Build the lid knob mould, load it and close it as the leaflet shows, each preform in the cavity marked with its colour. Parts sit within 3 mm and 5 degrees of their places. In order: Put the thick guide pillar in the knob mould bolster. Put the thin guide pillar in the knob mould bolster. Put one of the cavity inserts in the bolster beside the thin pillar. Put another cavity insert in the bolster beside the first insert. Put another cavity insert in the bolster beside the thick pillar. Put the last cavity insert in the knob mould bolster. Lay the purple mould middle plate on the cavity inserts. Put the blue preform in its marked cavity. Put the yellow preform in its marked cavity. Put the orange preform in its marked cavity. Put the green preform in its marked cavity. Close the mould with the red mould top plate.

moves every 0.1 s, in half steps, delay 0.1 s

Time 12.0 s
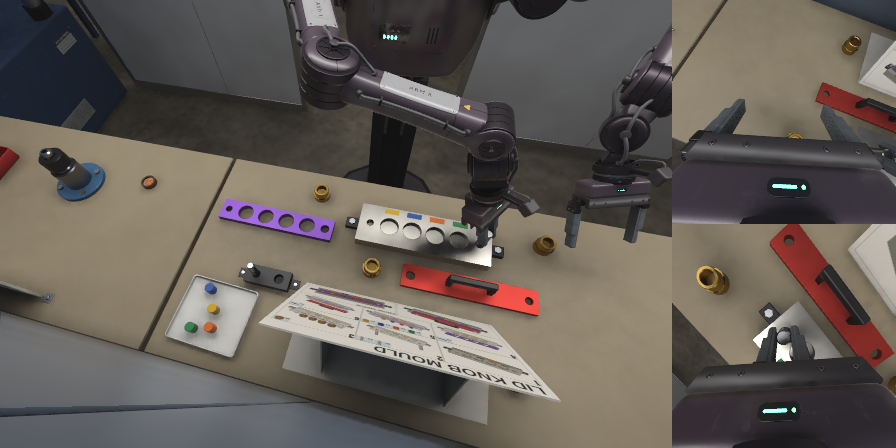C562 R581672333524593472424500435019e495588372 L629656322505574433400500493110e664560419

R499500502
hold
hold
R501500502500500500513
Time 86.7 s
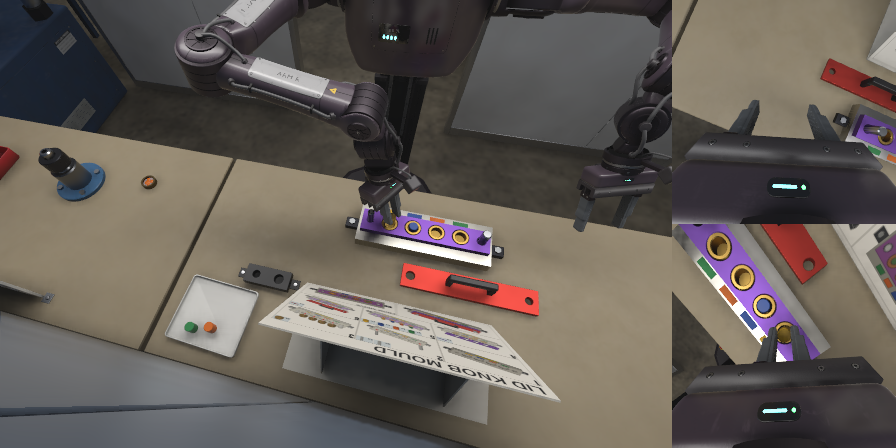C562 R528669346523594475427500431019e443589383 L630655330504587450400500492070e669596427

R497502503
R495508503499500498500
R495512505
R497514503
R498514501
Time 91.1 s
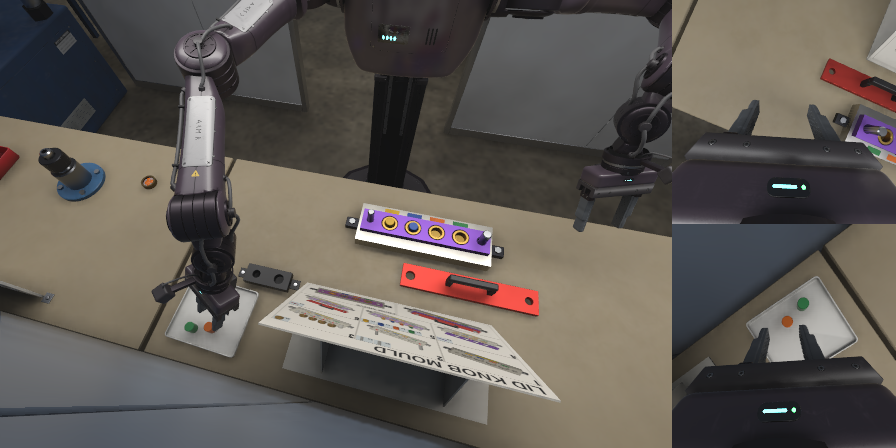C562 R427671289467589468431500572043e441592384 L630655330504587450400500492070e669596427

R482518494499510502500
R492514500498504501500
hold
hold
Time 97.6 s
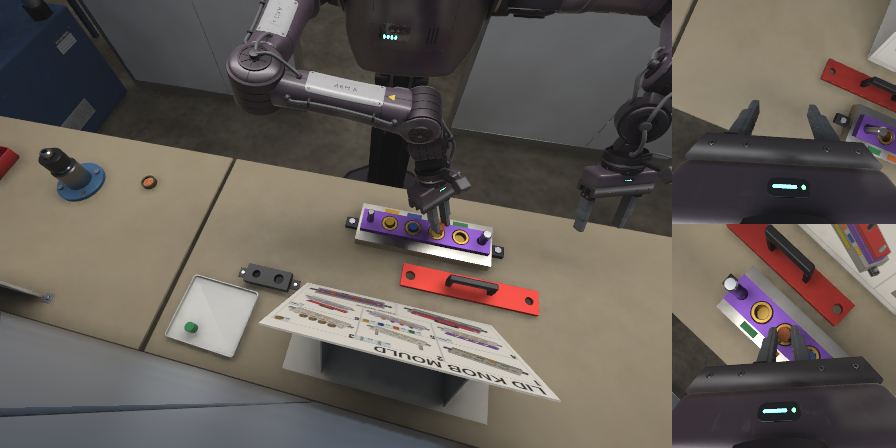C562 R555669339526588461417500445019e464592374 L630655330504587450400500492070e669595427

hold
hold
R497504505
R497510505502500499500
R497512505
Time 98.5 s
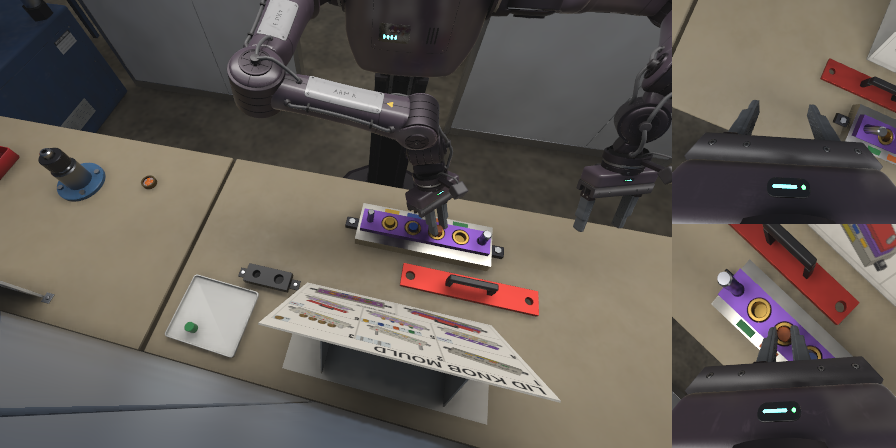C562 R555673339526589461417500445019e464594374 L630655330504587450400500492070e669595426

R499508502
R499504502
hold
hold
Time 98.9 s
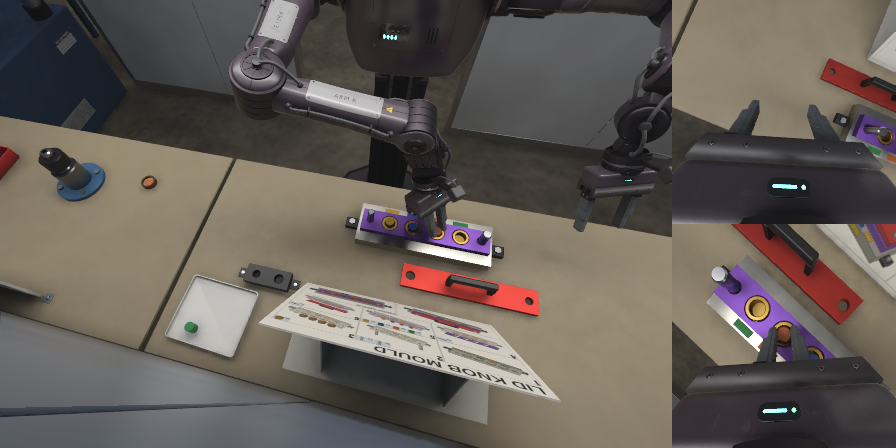C562 R555675339526588461417500445019e464595374 L630655330504587450400500492070e669595427

R499498502500500500512
hold
hold
hold
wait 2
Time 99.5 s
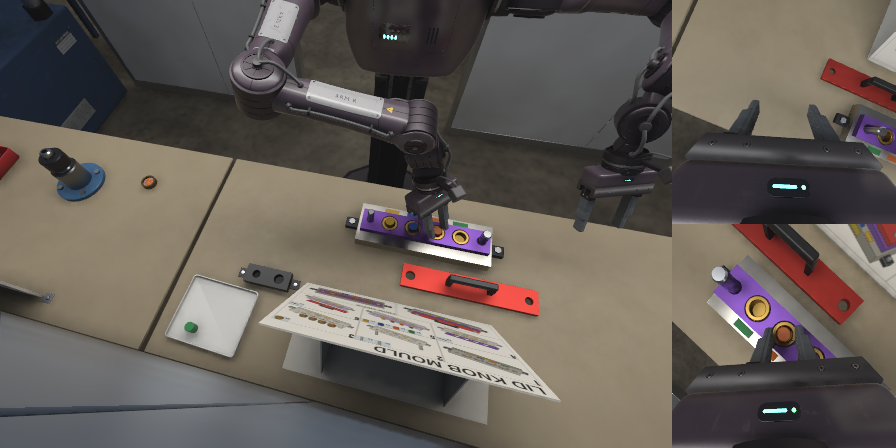C562 R555675339526589462417501445031e464595374 L630655330504587450400500492070e669595427

R499496502
R498486501
R492472500
R466464490498506501500
R437462479498514501500
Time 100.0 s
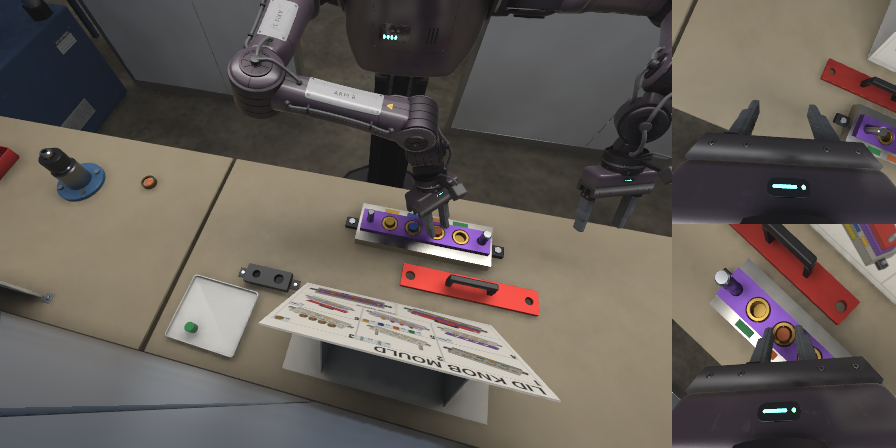C562 R554672339526589462417500445031e464593374 L630655330504587450400500492070e669595427

R413468469500518500500
R400476464499520498512
R395484461498522499500
R395488461496520499500
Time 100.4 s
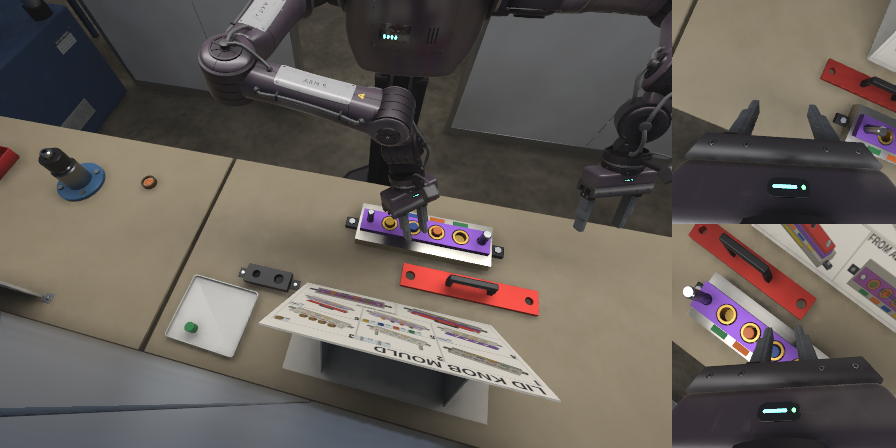C562 R534665331520588457409500458031e447589381 L630655330504586450400500492070e669595426

R397490463496520499500
R395492463496522499500
R395494463496522499500e452492537
R393496464498520499500
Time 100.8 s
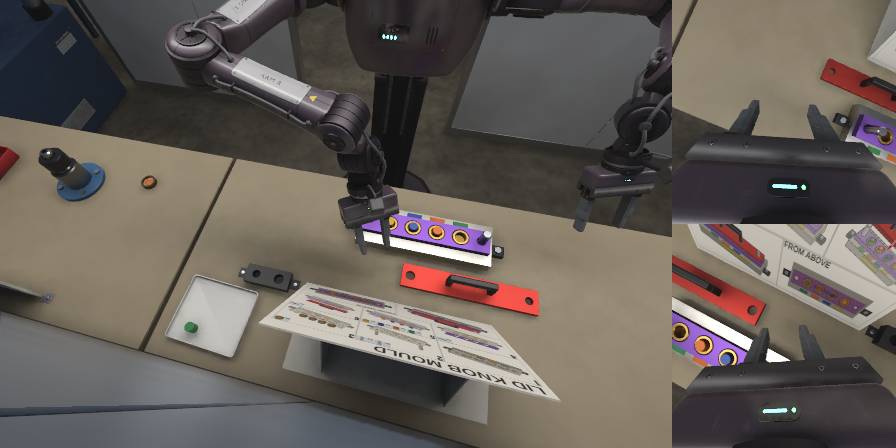C562 R513663323515587452404500471043e437589387 L630655330504586450400500492070e669595427

R393498464498520501500
R395498461498522501500
R395498463498522501500
R395498463498522501500
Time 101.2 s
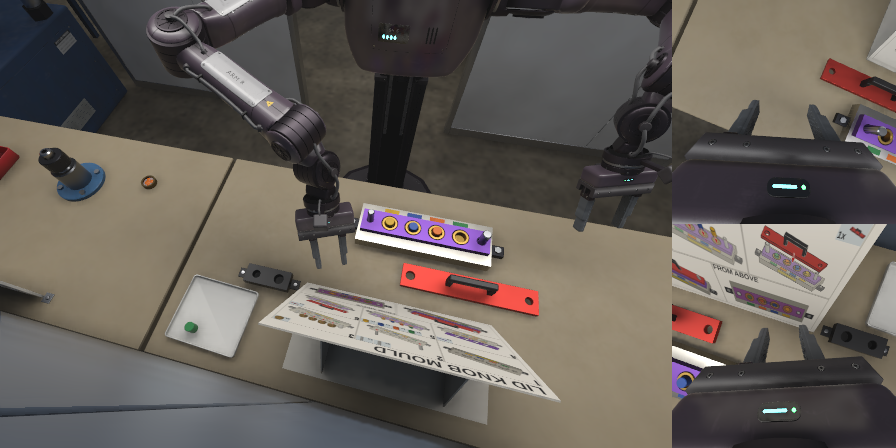C562 R490663314507586449401500487043e428588396 L630654330504586450400500492070e669596427

R393500464500522500500
R394500466502520499500
R394502466502520501500e497494503
R394504466502522501500e501492496
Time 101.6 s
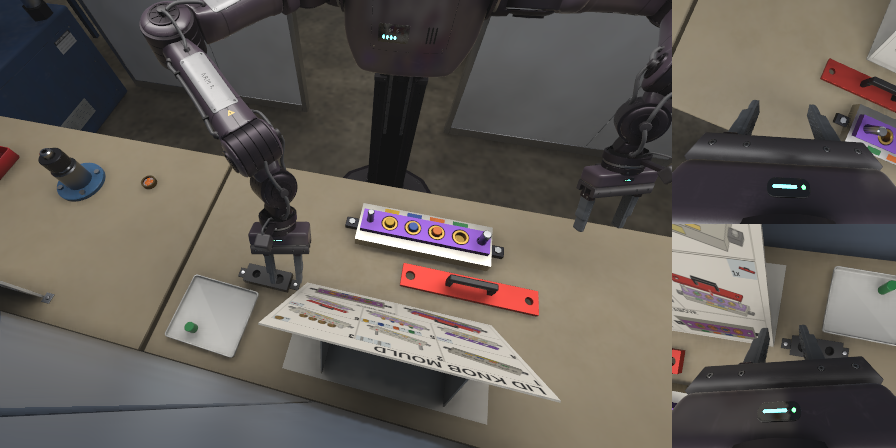C562 R466663306498586449400500503043e424588400 L630655330504586450400500492070e669596427

R396504465502522499500
R396506465504520499500
R396510465504520499500
R398512467502522499500
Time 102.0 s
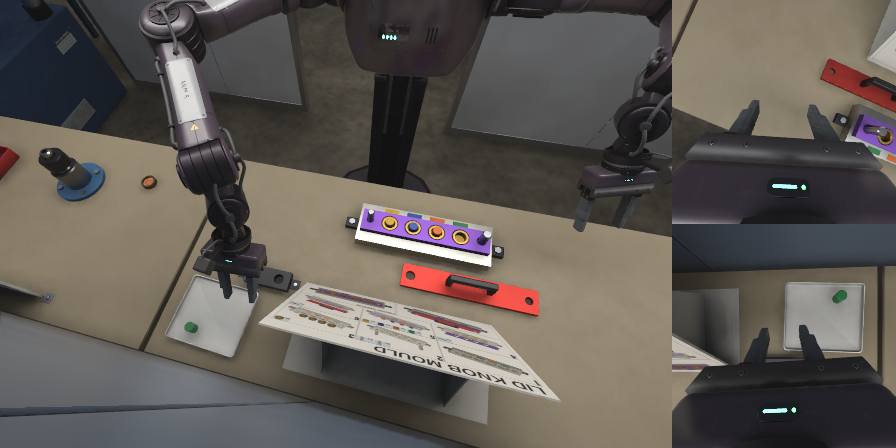C562 R443664297491588453402500520043e425587399 L630654330504586450400500492070e669596427

R401518468502520501500
R408522470502518501500
R426528478500516500500
R448530484498512501500
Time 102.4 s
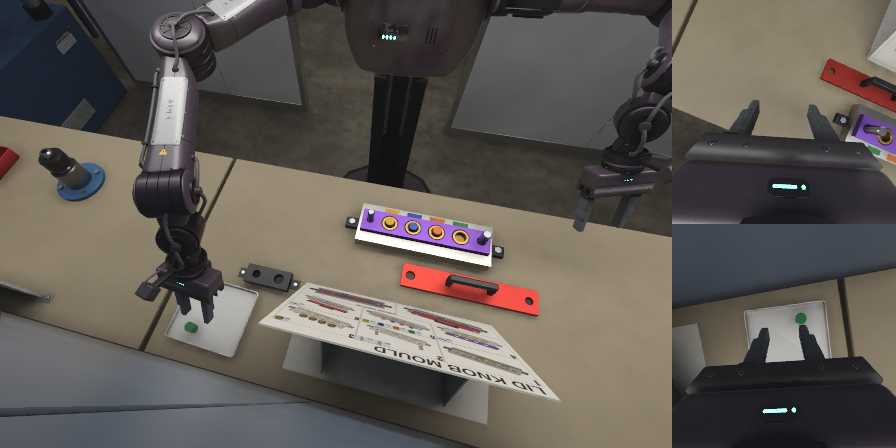C562 R421669289484589457406500534043e431590393 L630654330504586450400500492070e669596427

R471526493498508501500
R487518499
R497508503
hold
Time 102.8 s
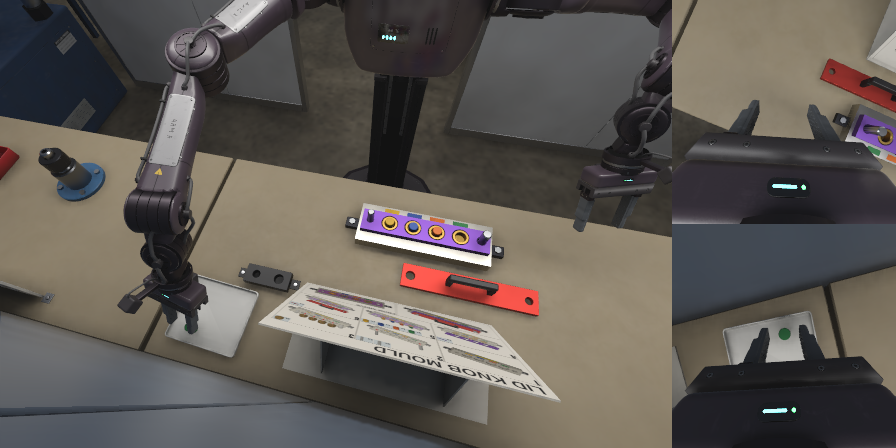C562 R413675287481588457408500540043e436594389 L630655330504587450400500492070e669596427

hold
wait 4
R501500504
hold
hold
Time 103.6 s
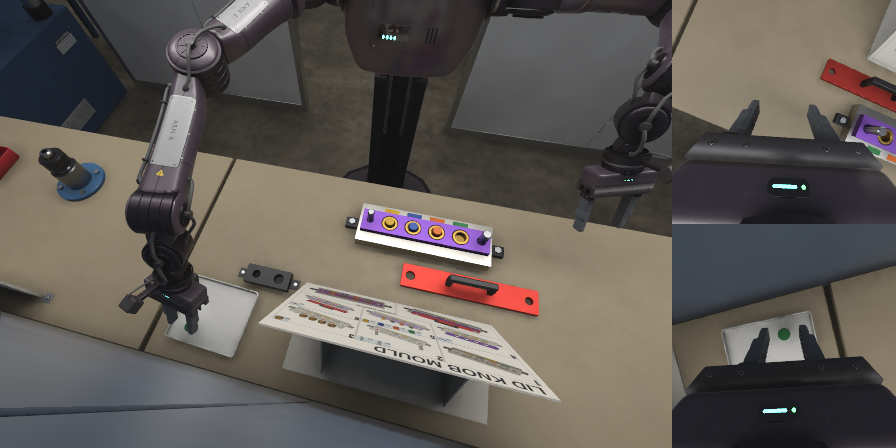C562 R413675287481588457408500540043e436594389 L630654330504586450400500492070e669596427

hold
R501510504500502500500
R501522504
R501526504
R501522504500500500472
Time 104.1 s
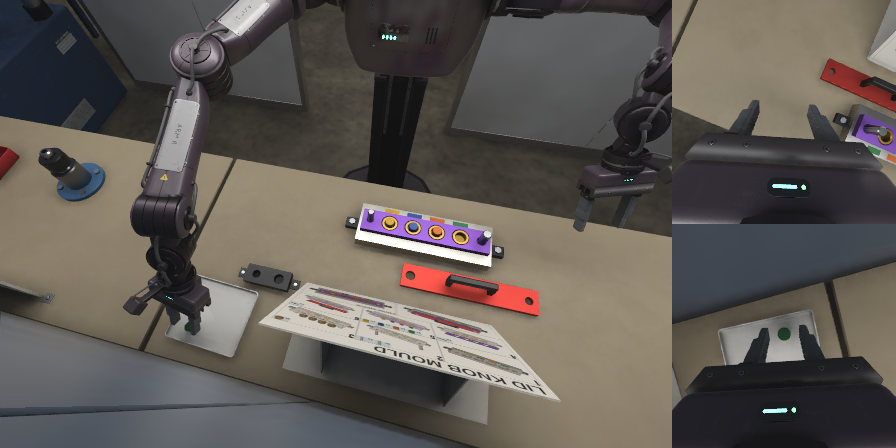C562 R413678287481588457409500541043e437595388 L630655330504586450400500492070e669596427

R501512504
R499504504
R499500504
hold
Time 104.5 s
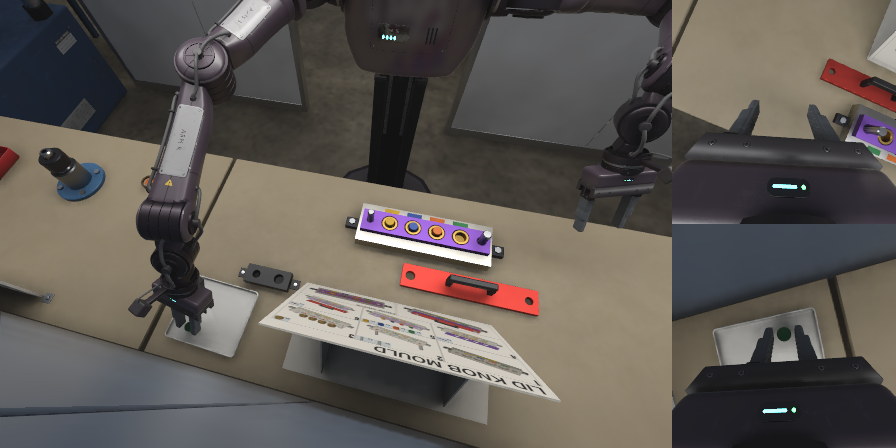C562 R413681287481588458409500541023e438597387 L630655330504586450400500492070e669596427

hold
hold
R501498504500500500494
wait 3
R501486504
R503470505500498500500
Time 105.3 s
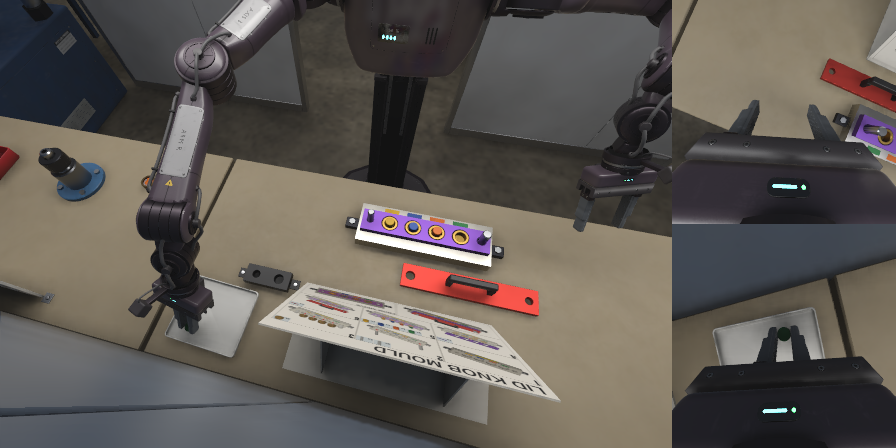C562 R413681287481589458409500541019e438597387 L630655330504586450400500492070e669596427

R517450508500494500500
R535436514500490500500
R559434522500486500500
R579442527498484501500
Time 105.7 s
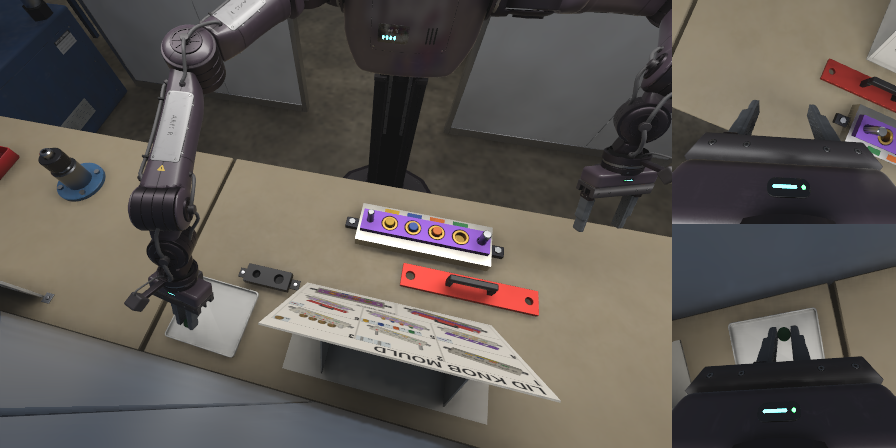C562 R417671288482588457407499537019e433592391 L630655330504587450400500492070e669596427

R591454530498482501500
R597466531498480499500e484480517
R599474530498480499500
R601480532498480501500
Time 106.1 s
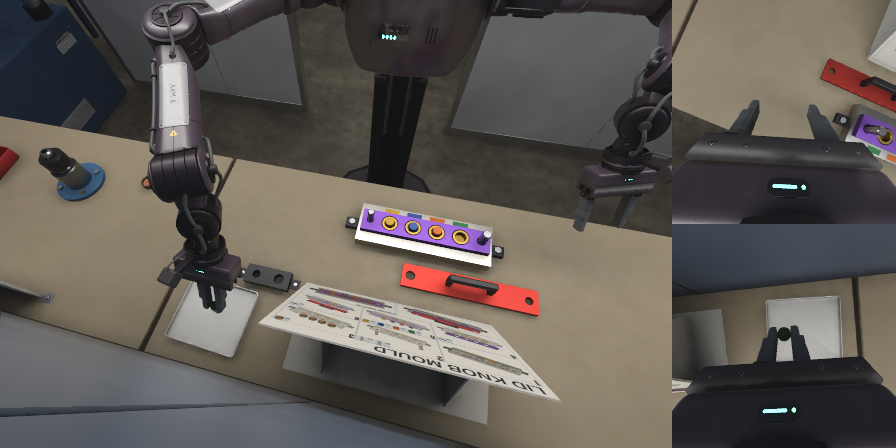C562 R437661294488587453403500524019e426586398 L630654330504586450400500492070e669596427

R601484532498480501500
R602486533498480499500
R602490533498480499500
R602492533498480499500
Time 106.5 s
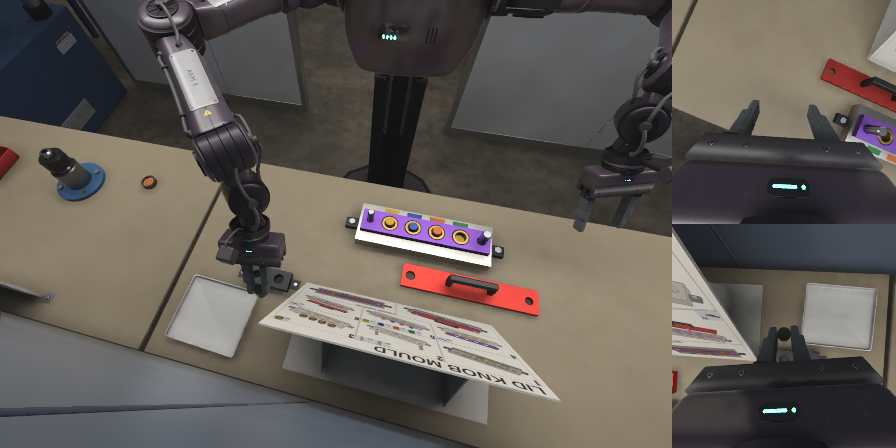C562 R460657301495586450400500509019e425585399 L630655330504587450400500492070e669595427

R601494532498480501500
R602496533498480501500
R602498533499480498500e525494471
R600498534499480498500
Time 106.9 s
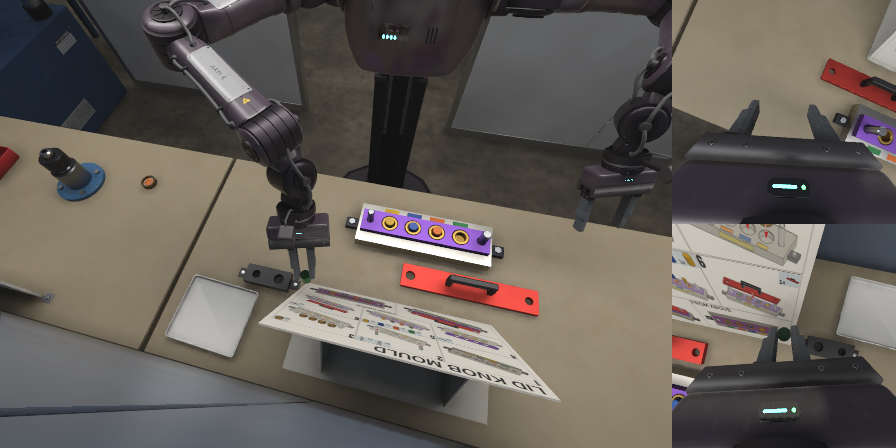C562 R483656308503586448400499493019e428585395 L630655330504587450400500492070e669595427

R600498534500480500500
R600500536502480499500
R600500534502480499500
R600502534502480499500
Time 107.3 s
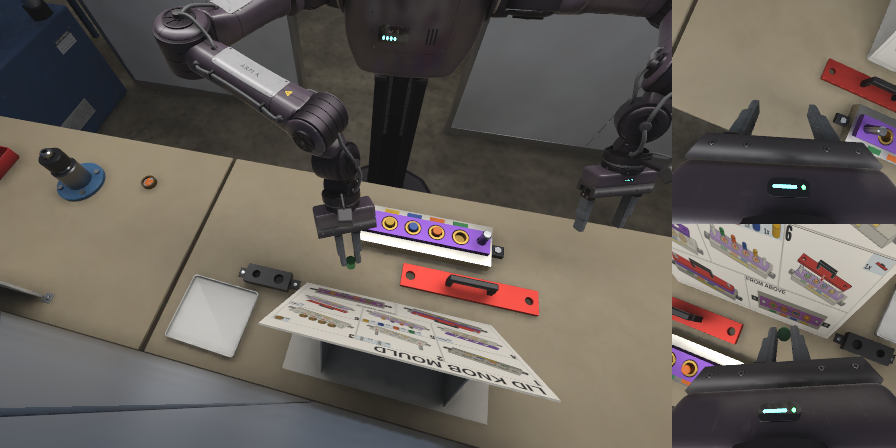C562 R506656315511586450402500478019e435584388 L630655330504587450400500492070e669596427

R600504536502480501500
R600504536504480501500
R600506536504480501500
R600508536502482499500
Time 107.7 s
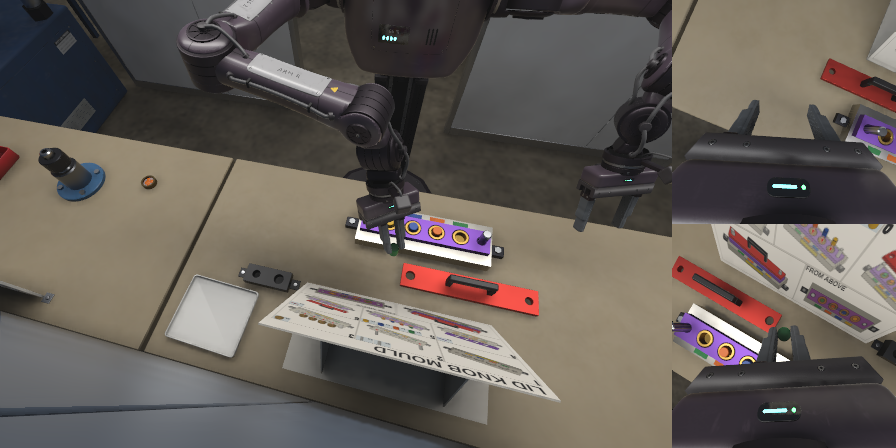C562 R532657323519587455408500461019e451586378 L630655330504587450400500492070e669596427

R600508536502482499500e572500469
R598512534502480501500
R592516534500480500500
R585522532500482500500
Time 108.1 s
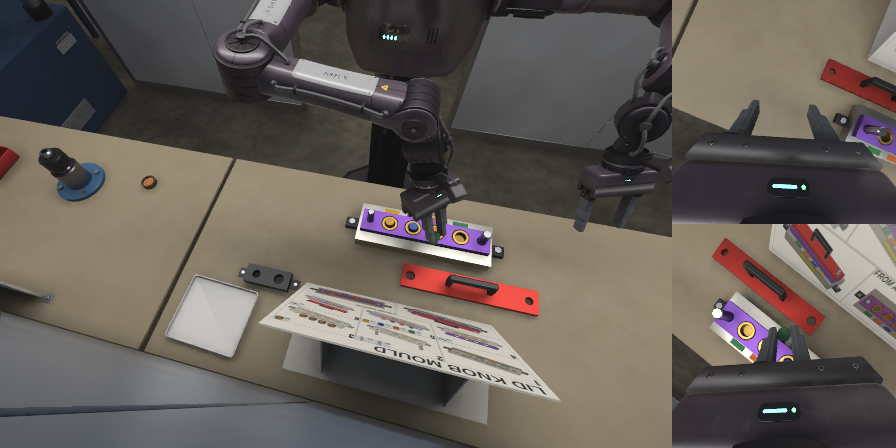C562 R552659330524588459414500450019e464586374 L630654330504586450400500492070e669595427

R567526526500486500500
R548528518500490500500
R526524512499494498500
R508518506
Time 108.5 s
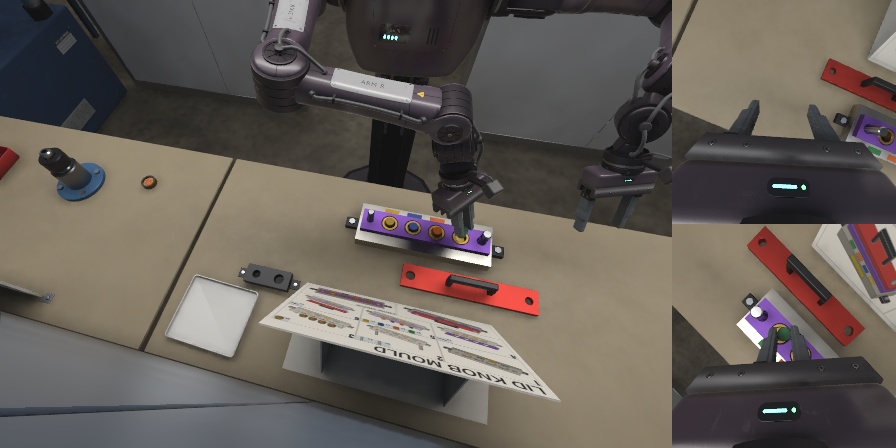C562 R568666335528588463420500440019e477590371 L631655330504587450400500492070e669595426

R501508502500498500500
hold
R499498504500500500500
hold
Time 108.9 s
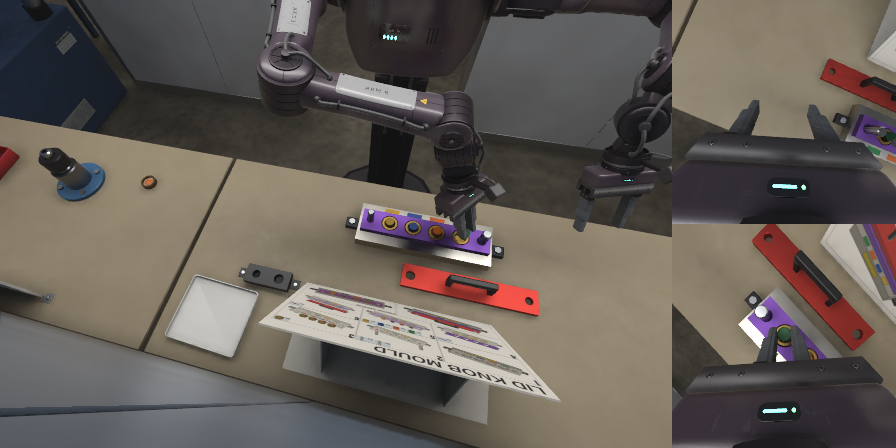C562 R569668335528588463421500439019e477591371 L630654330504586450400500492070e669595426

R497500503
R495504503
R495510505
R498512507
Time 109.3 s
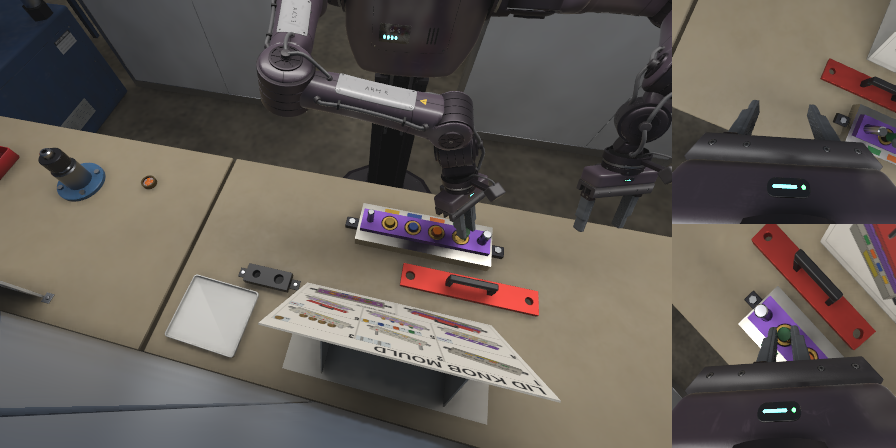C562 R569669336528588463421500439019e477591371 L630655330504586450400500492070e669595426

R497514505
R499514502
R498514501
R499512502
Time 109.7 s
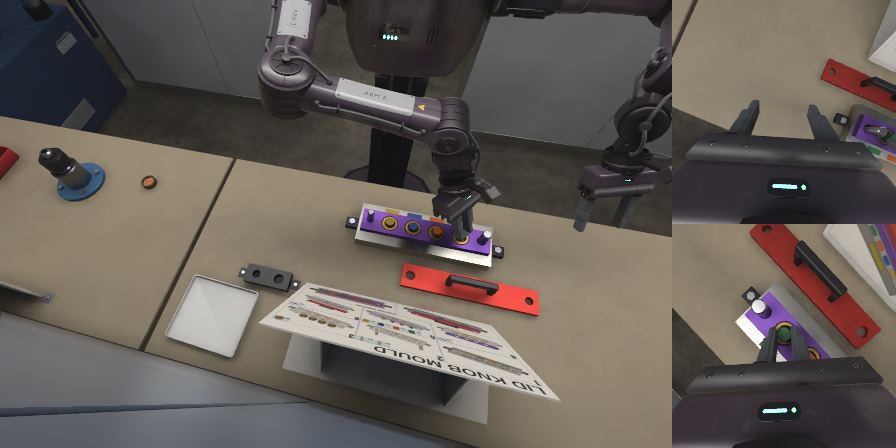C562 R569672336528588463421500439019e477593372 L630655330504586450400500492070e669595426

R499510502
hold
hold
hold
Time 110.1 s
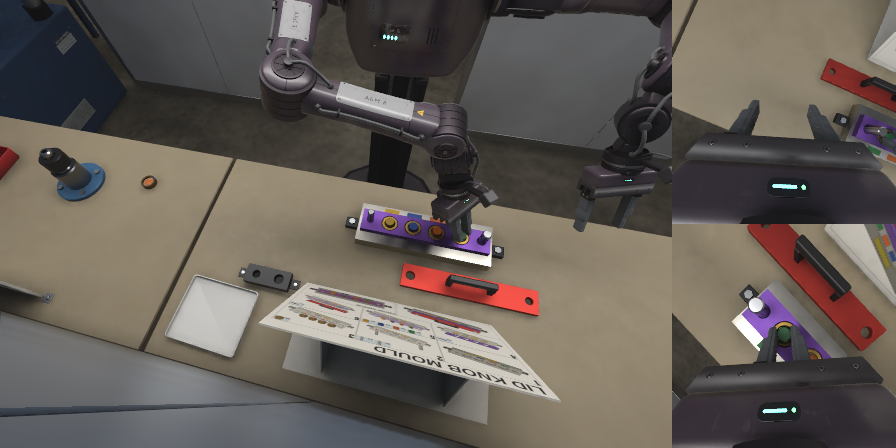C562 R569675336528588463421500439019e477594372 L630655330504587450400500492070e669595426

hold
hold
R497498503
hold
R496498501
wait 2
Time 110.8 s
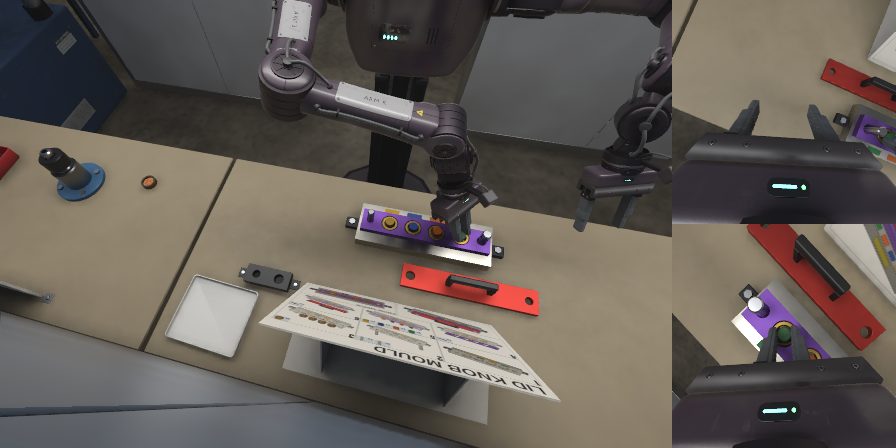C562 R568674336528588463421500439019e477594372 L630655330504587450400500492070e669595426

R499500502499500498512
hold
R499498504500500500500
hold
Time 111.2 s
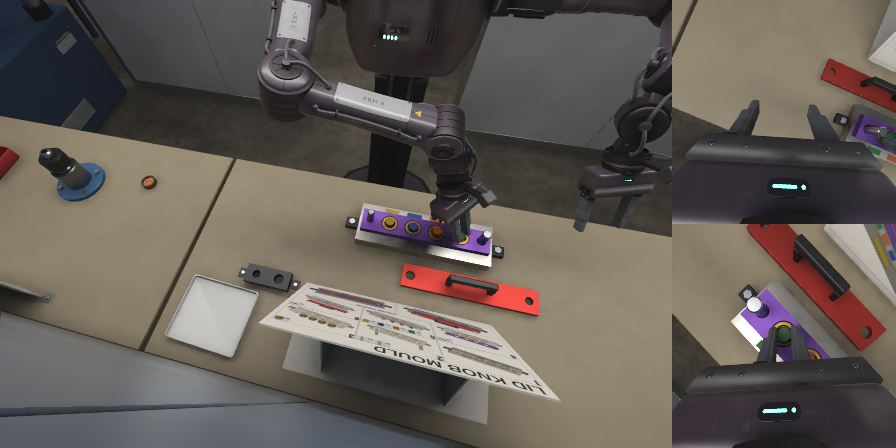C562 R568675336529588463421500439019e476594372 L630655330504587450400500492070e669595426

R499498502
hold
R497496503
R497486503 L492498500500496500500
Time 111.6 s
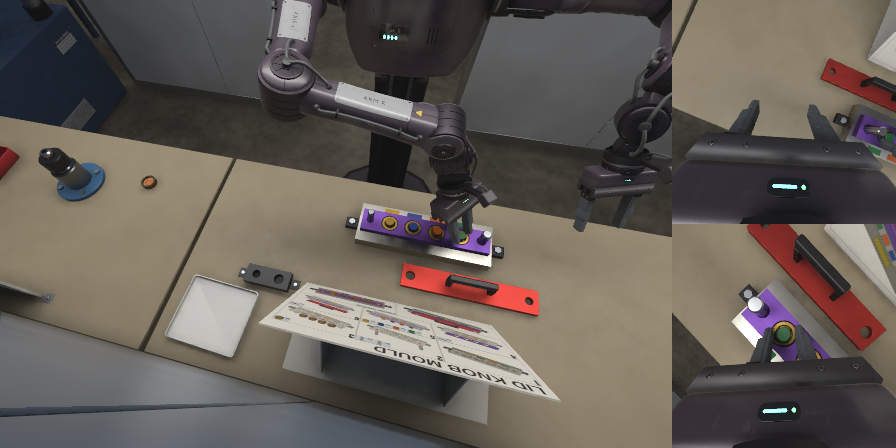C562 R568675336529588463421500439031e476594372 L630655330504587450400500492070e669595426

R492474502500502500500 L483500496502490501500
R463468510500508500500 L470502489504482501500
R429466514500514500500 L459502484506474500473
R406470518499518498500 L447502481508468500500
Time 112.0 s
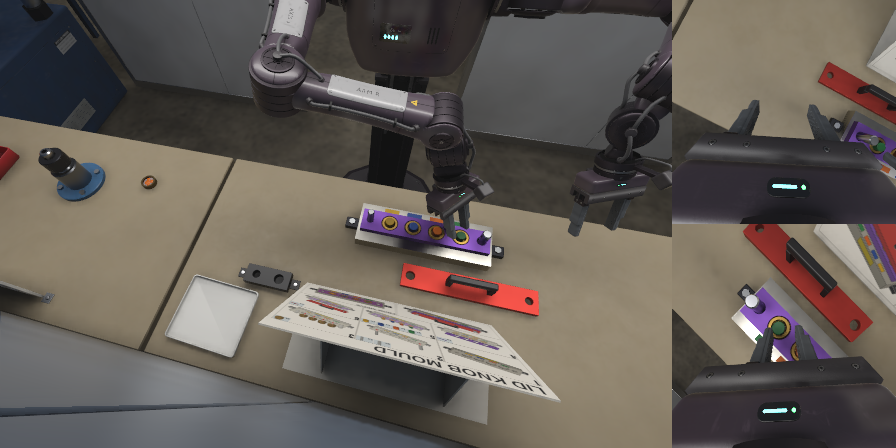C562 R560668338526588461417500444031e469591373 L625655327509588454402499479070e668588413

R394476521499522498539 L443502480509464502500
R393482524498522501500 L443504480507462504500
R393486524499522502500e425484530 L445504479507462504500
R393486526500522500500e421482539 L445504479507464504500
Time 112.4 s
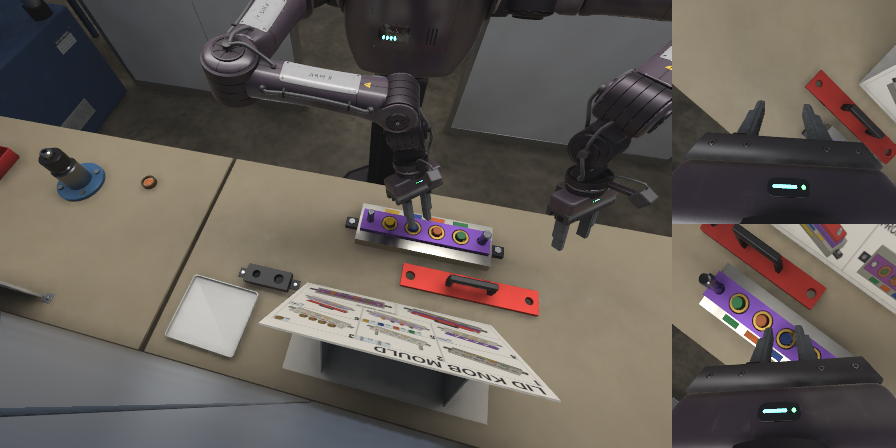C562 R540664342521588457410501456031e455589377 L614657323518591462410499456047e661579394

R393486524500522500500e419490548 L443502480507464504500e426458414
R391488524500522500500e423494553 L443502480507462504500e422454421
R390490522500522500500 L441502478506462507500e418460432
R391492524500522500500 L442508482506464507500e419474443
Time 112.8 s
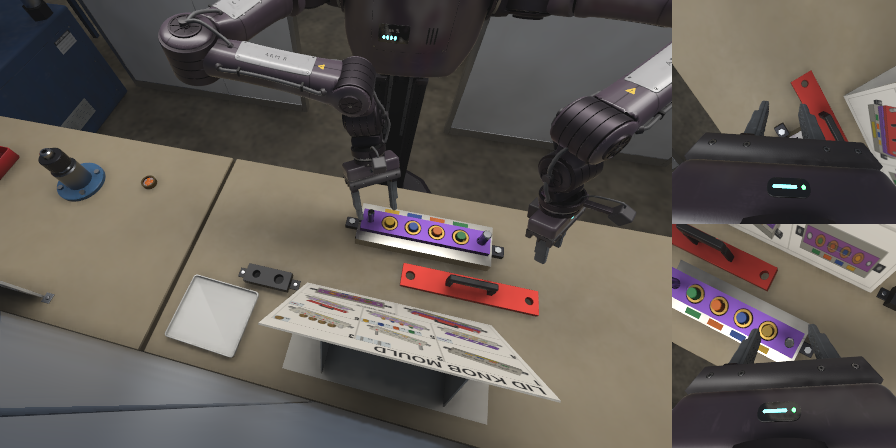C562 R515662347514588454404501473070e436586388 L601658317524593474427500432043e645570374

R393488524498522501500 L443504478504464507500e419478451
R393490526501522502500 L443508480504464507500e419484457
R393492526501522502500 L441510480504464507500e420488463
R391492524500522500500 L445512479504466507500e424494468
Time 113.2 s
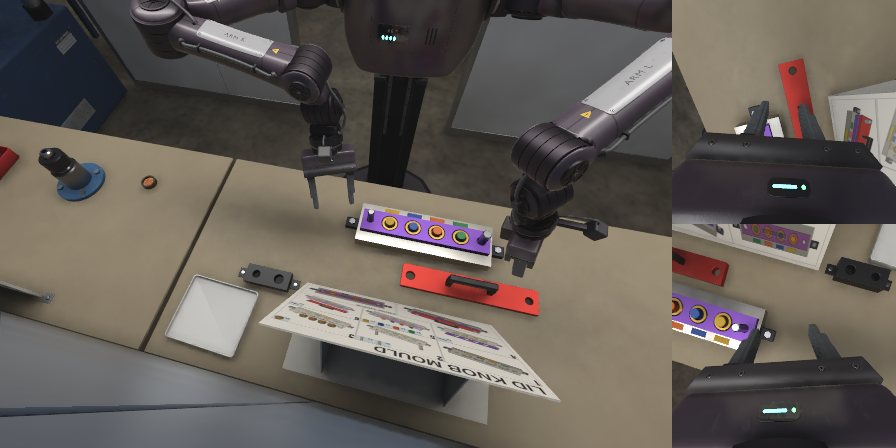C562 R491660352506588452401500489070e420585405 L588660312525596485449500414043e628564363

R391492524500522500500 L447514481504468507500
R393492524498522501500 L457518484502472508500
R393490524498524501500 L468520488502478506500
R395490525501522502500 L482518494501486504500
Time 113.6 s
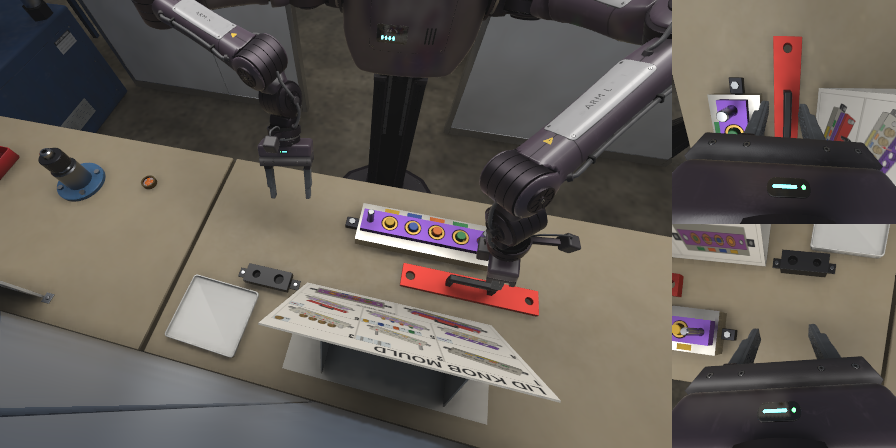C562 R466658357497587451400501507070e410586431 L577664308523597493471500404043e614566357

R393490526501522502500 L493514498499492502500
R393490524498522501500 L500508500499496502500
R395490525498522501500
R397490525501522502500
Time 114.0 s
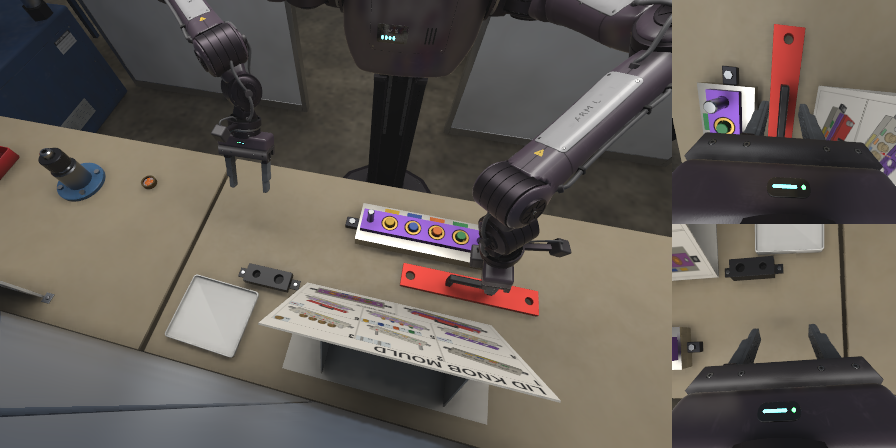C562 R442656362489587452403501523070e409587454 L575666307522597494476500403043e611569356

R405492523500520500500
R418492517500518500500e508508539
R436492515501514502500
R457494511501510502500
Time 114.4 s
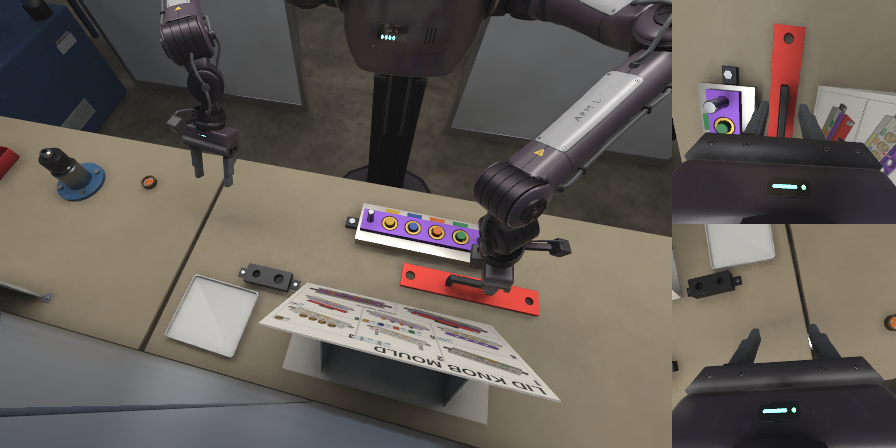C562 R422655366482587454407501537070e411588468 L575666307521598494476500403043e611569356

R477498508
R493498504498502501500
hold
hold
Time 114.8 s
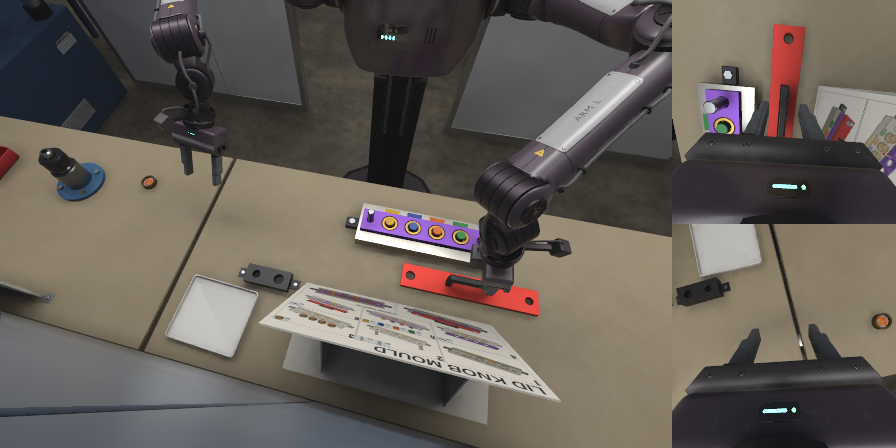C562 R417654367480587454409501541070e412588471 L575666307521598494476500403043e611569356

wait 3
R504498501
R506496500 L505500503
hold
hold
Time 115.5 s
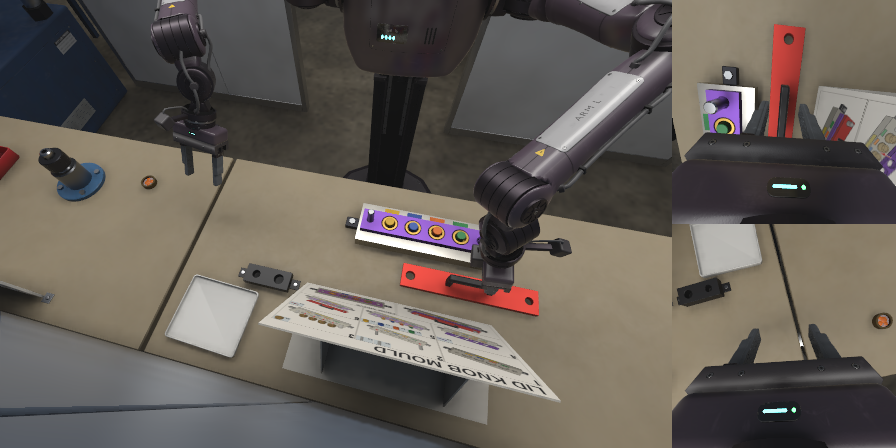C562 R417654367480587454409501541070e412588471 L575666307521598494476500403043e611569356

hold
L489506505
L479516506
L479536506502502499500
L485550506
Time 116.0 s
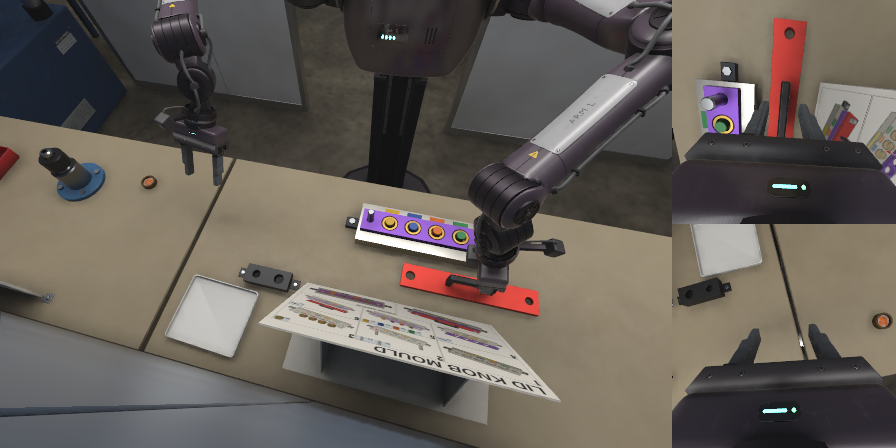C562 R417654367480587454409500541070e412588471 L573668308521598494476500403043e609570355

L495546505
L501530502498500501466
L502514501
R503498503 L503504503500500500500
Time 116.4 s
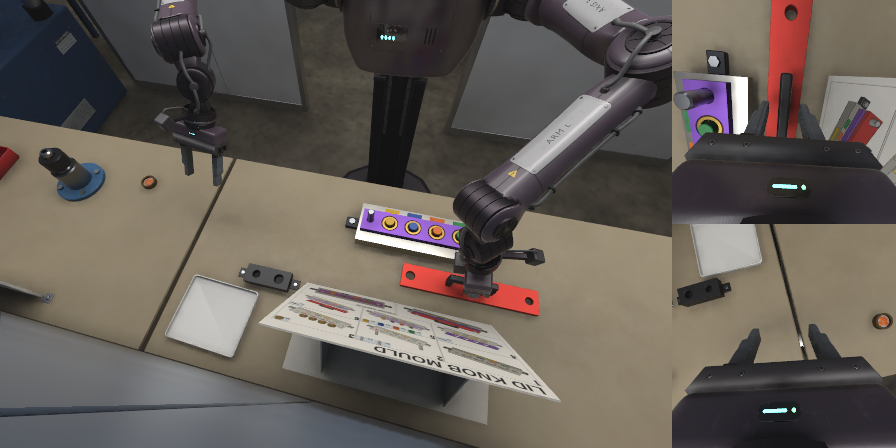C562 R417654367480587454409500541070e412588471 L571678308522597495475500403043e606575354

hold
hold
hold
hold
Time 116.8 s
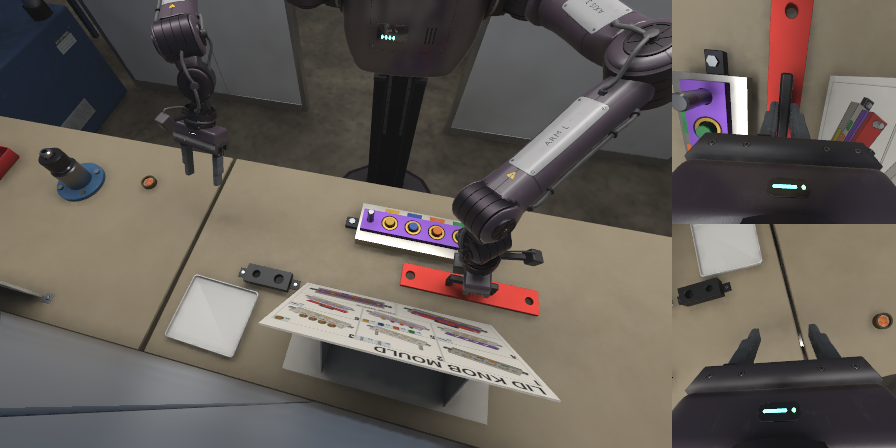C562 R417654367480587454409501541070e412588471 L571678308522597495475500403016e606576353

hold
L502486501500502500500
L502470501500506500500
L503442503500514500500e506460509
L504420509500524500500
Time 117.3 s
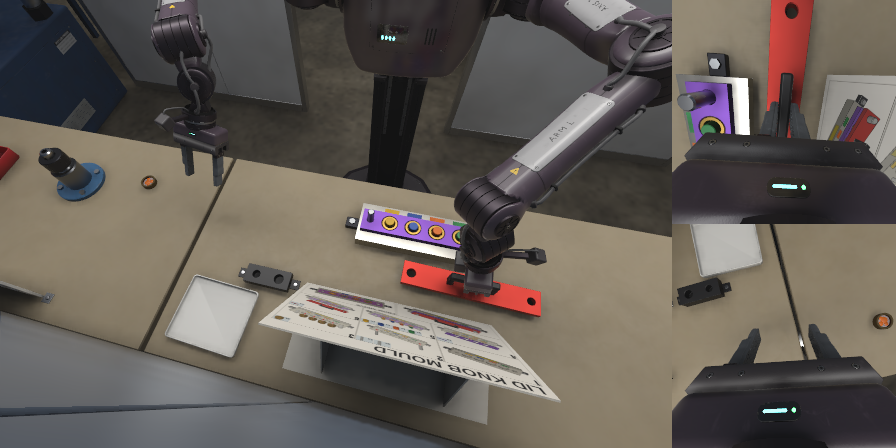C562 R417654367480587454409500541070e412588471 L571675308522597494472501404016e607574354

L506418515500530500500
L506432517500534500500
L509450518500536500500
L509462518500538500500
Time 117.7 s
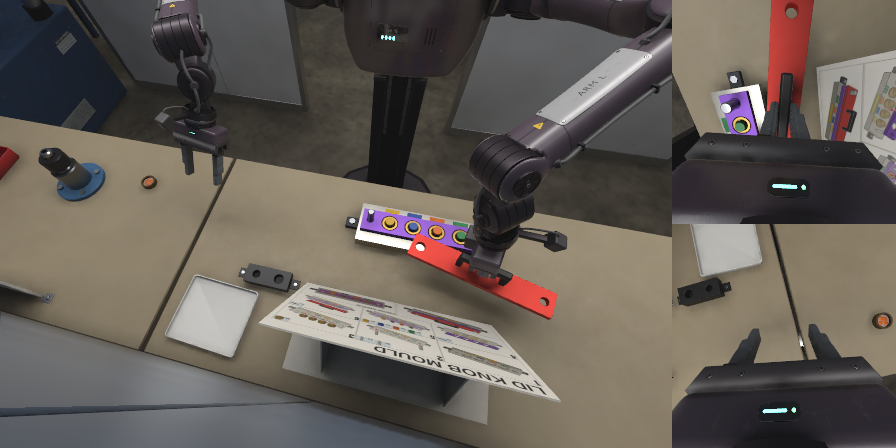C562 R417654367480587454409501541070e412588471 L572658311519597488446501416016e615562359

L507470521500538500500
L508476523500536500500
L508480523500536500500e525484516
L508484523500536500500e525486516
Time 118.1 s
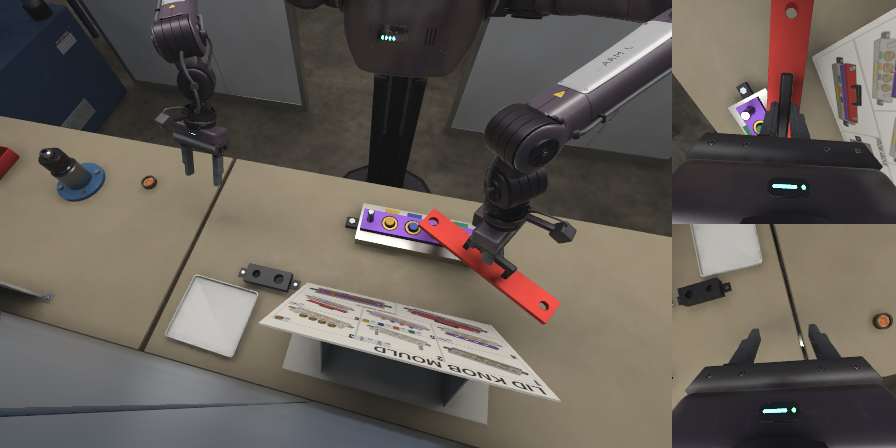C562 R417654367480587454409500541070e412588471 L573654315516597484426501433016e620559362

L508488523500536500500e529490517
L508490523500534500500e527492518
L508492523501536502500e527494518
L508494525500536500500
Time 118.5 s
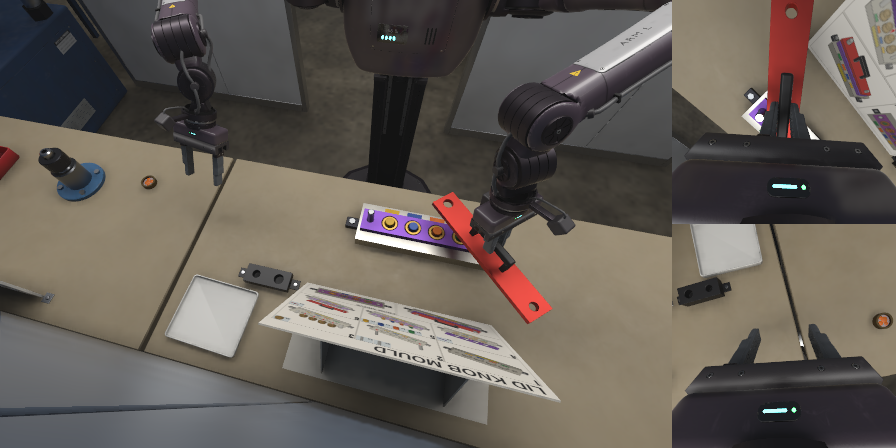C562 R417654367480587454409501541070e412588471 L575652320509598480408501460016e628556367

L508494525500536500500
L507496525500536500500
L504496524500536500500
L505496526500536500500
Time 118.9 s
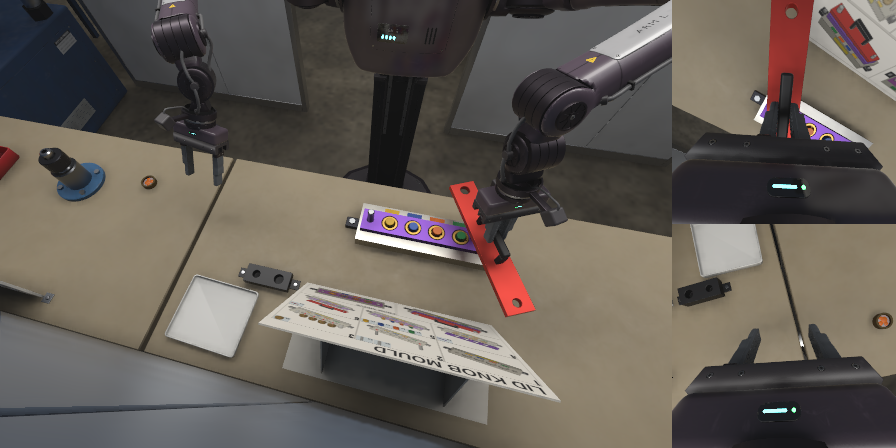C562 R417654367480587454409500541070e412588471 L576652325503598478401501488016e635556371

L503496526501536502500e529516515
L501494527501536502500e528522513
L498496525500536500500e521514511
L492496525500536500500e513504509
